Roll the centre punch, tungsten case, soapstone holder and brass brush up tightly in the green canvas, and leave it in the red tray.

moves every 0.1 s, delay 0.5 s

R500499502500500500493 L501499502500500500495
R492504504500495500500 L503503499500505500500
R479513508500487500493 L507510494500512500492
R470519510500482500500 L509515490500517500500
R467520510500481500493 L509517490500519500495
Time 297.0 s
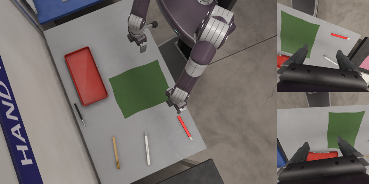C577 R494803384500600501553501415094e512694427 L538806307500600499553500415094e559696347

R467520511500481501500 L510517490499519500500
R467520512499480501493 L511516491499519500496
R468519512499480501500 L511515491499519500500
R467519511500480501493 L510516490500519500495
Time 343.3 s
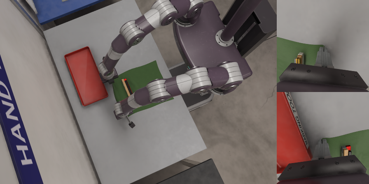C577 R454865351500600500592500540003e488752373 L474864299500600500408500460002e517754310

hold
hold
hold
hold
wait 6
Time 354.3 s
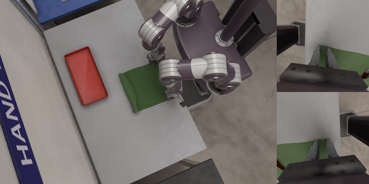C577 R520864379500600500592500540026e509739369 L541863327500600500408500460024e528738327

R503487497 L500487505
hold
hold
hold
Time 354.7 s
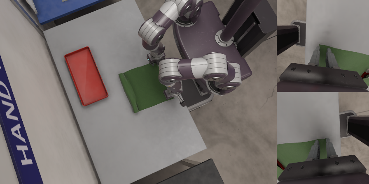C577 R520864379500600500592500540024e510737368 L541863327500600500408500460024e528736327

hold
R502505504 L504507498
R502512508 L506514497
R501514506 L504516497
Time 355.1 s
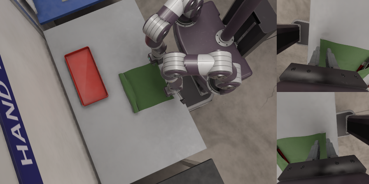C577 R521856377500600500592500540024e513730369 L540855330500600500408500460024e531729330

R500513502 L502513499
R501509501 L501510500
R501506501 L501506501
R501504500 L501504501
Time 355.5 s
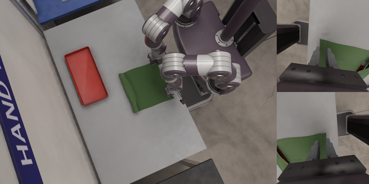C577 R521857378500600500592500540024e513731369 L540856329500600500408500460024e530730329

R500503500 L501503500
R500503500 L501503500
R501502500 L500502500
R501502500 L501502500
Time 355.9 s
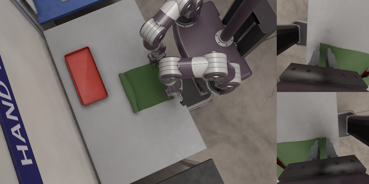C577 R521863379500600500592500540024e511737368 L541862328500600500408500460024e528737328

R501503501 L501503500
hold
hold
R501503500500500499490 L501503500501500499490
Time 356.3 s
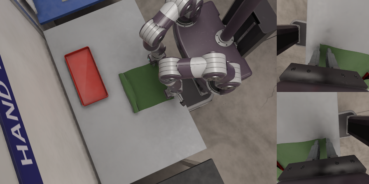C577 R521865379500600500592500540024e510739368 L541864328500600500408500460024e528739328

R500503500500500499490 L501503500501500499490
R500503500500500500491 L501503500500500500493
R501503500500500500493 L501503501500500500493
L502503501500500499495
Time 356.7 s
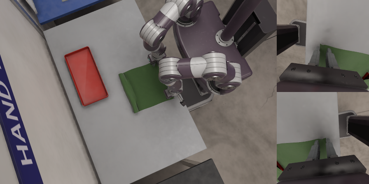C577 R521864379500600500592500540024e510739368 L541864328499600500408499460024e528739328

R501503501500500499495
hold
hold
L500503500
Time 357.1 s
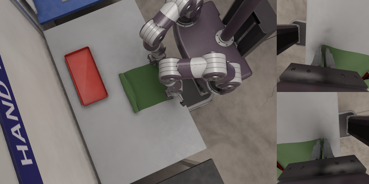C577 R521864379500600500592500540007e510739367 L541864328499600500408499460010e528739328

R500500500500500500500 L500499500500500500500
hold
hold
hold
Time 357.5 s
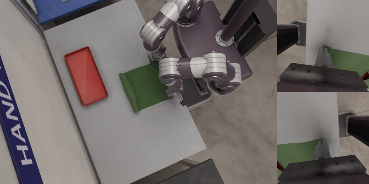C577 R521864379500600500592500540002e510739367 L541864328500600500408500460002e528739329

hold
hold
R496488499 L498490499
R491476497 L494478497
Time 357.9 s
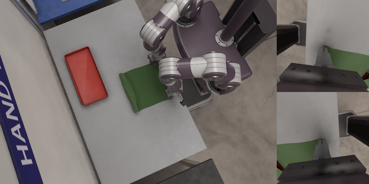C577 R521864379500600500592500540002e510739367 L541864328500600500408500460002e528739329

R486464495 L489467496
R484458494 L485460494
R482454493 L481454493
R480453492 L479452491
R474455490 L475453490500501499500
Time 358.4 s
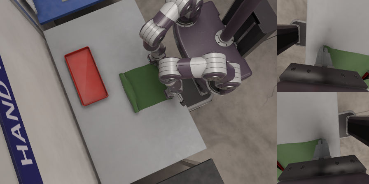C577 R520863379500600500592500540002e510737368 L541863328500600500408500460002e528737328

R469458488 L470457488
R465462485500500500500 L466461486500500499500
R462466485 L462464483
R458472483 L458470482
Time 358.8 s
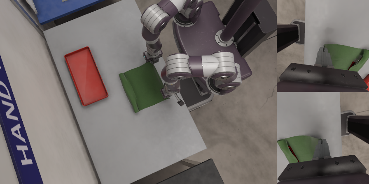C577 R513847376500600500592500540002e512720375 L535847326499600500408499460002e534720326

R455478482 L455476481
R453483481 L452483480
R452488481 L451487479
R452495481 L451495479
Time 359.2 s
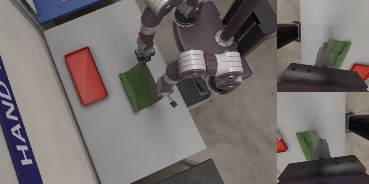C577 R501830371500600500592500540002e516705384 L523829321500600500408500460002e543705323

R453502481 L451502479
R453509481 L452509479
R454515481 L453515479
R457523483 L455523481499500503500
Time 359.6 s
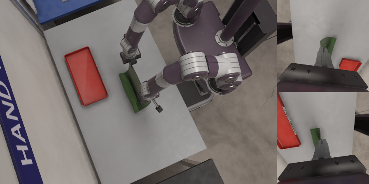C577 R483820363501600500592499540002e513704385 L504818313500600500408501460002e542703319

R461529485 L458531482498500506500
R465535486499500504500 L463537484497500508500
R469540488498500506500 L468542486496500509500
R474545490496500509500 L474546488495500510500
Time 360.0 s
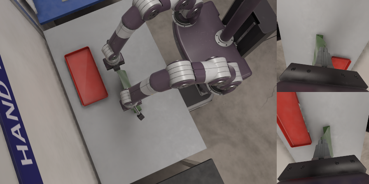C577 R463821355501600500592499540002e503713381 L484818304501600500408501460002e532713315

R478546492495500511500 L479547490495500512500
R482537494495500511500 L483540492495500512500
R486526495496500510514 L486529493495500511514
R492513498 L492515496
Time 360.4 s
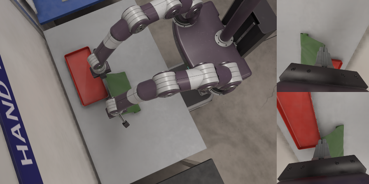C577 R448830349501600500592499540002e492730377 L468828297497600499408497460002e521730310

R498505499
hold
R501499500500500501500
hold
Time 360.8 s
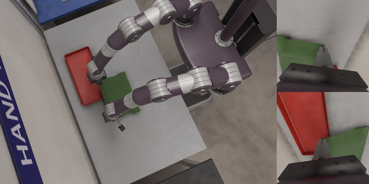C577 R437849344490599495591511540002e488747375 L457847292484599494410483461002e517747309

L501499500500500501500
hold
hold
L501499501
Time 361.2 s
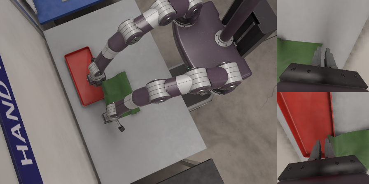C577 R434854343484598493590518539016e487750374 L453853290477597490411475462016e516750309

hold
R507494500 L505494498500500499500
R517485498 L513485493500500498500
R532482495500500499500 L526481487501500497500
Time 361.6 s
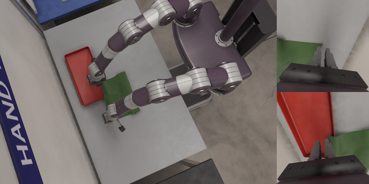C577 R434854343483598493590518539016e487750374 L453853290476597490411474462016e517750309

R546487492501500497500 L539486481502500496500
R555494490502500496503 L546492476503500494500
R557498489502500496500 L548496474503500493500
R557500489502500496511 L549498474503499493504
R557501490501500496500 L549499475502499493500
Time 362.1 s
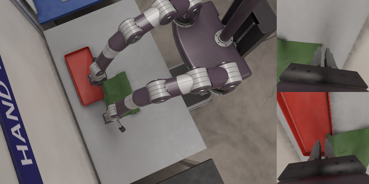C577 R436851343483598493590519539016e489746374 L455850289478597490411476462016e517747308

R558501491501500496512 L549500475502500493500
R558502491501500496500 L549500475503500493500
R558502490501500496511 L549500475503500493504
R558502490502500495500 L548499475502500493500
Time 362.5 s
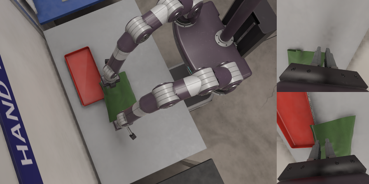C577 R454848340486599494591515539019e497735369 L470847282483598493410482461016e523737301

R558502491502500495512 L538499481502500495500
R558503491501500496500 L520499491
R558503491501500496511
R557502491501499496500 L501499502499500499500
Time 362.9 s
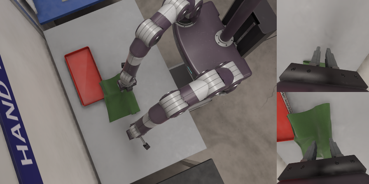C577 R480848335491599496591510540042e508730363 L492847269493600497409493460020e531732292

R545501493501499496500 L500499501
R524501497
hold
hold
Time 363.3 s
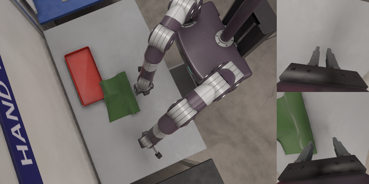C577 R504849331495600499592505540065e520728357 L507847261499600501408499460024e537731285

hold
hold
hold
L500498501
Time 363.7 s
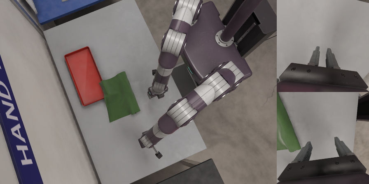C577 R521850328499600500591501540076e530728353 L507847261500600500408500460024e537731285

hold
R500499502
hold
hold
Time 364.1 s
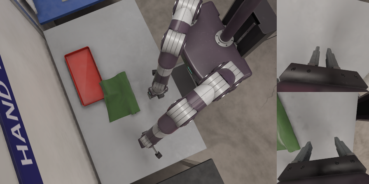C577 R521850328500600500591500540076e530728352 L507847262500600500408500460024e537731285

B501500500
B507496500
B519489499
B532481499
